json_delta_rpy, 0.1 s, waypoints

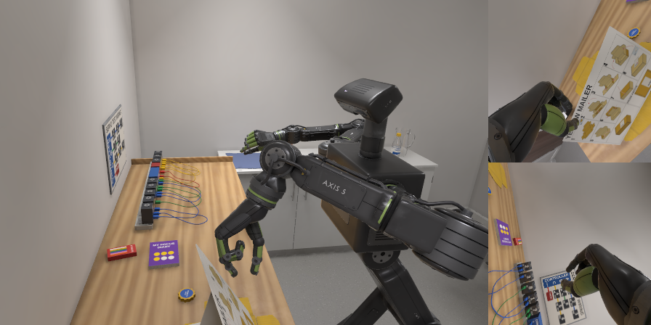R 316 -472 315, 80 -24 -54, 55 65 53, 7, tips 15 31 125, 15 62 126, 7 44 74, -10 40 66, -21 39 59. L 442 355 360, -14 34 -93, -95 23 23, 13, tips 15 -27 124, 15 -66 125, 7 -44 74, -10 -40 66, -21 -39 60. Base. Camera 532 897 781, -14 -93 -35, -99 14 3

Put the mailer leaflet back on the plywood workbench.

{"right": {"position": {"x": 0.6, "y": -0.2, "z": -0.3}, "rotation": {"roll": 0.3, "pitch": 0.0, "yaw": 0.0}, "thumb": {"thumb_x": 1.1, "thumb_y": -1.1, "thumb_z": -0.1}, "index": {"index_x": -0.6, "index_y": 0.3, "index_z": -0.1}, "middle": {"middle_x": -0.1, "middle_y": 0.3, "middle_z": -0.7}, "ring": {"ring_x": 0.0, "ring_y": 0.0, "ring_z": 0.1}, "little": {"little_x": 0.5, "little_y": 0.2, "little_z": -0.9}}, "left": {"position": {"x": 72.5, "y": -5.7, "z": 8.0}, "rotation": {"roll": -6.0, "pitch": 4.5, "yaw": 8.3}, "thumb": {"thumb_x": -0.7, "thumb_y": 0.4, "thumb_z": 0.0}, "index": {"index_x": -0.2, "index_y": -0.2, "index_z": 0.0}, "middle": {"middle_x": 0.0, "middle_y": 0.1, "middle_z": 0.0}, "ring": {"ring_x": 0.0, "ring_y": 0.1, "ring_z": -1.0}, "little": {"little_x": -0.5, "little_y": -0.1, "little_z": -0.8}}, "base": {"forward": 0.1, "left": -0.5, "turn_left": 0.0}}
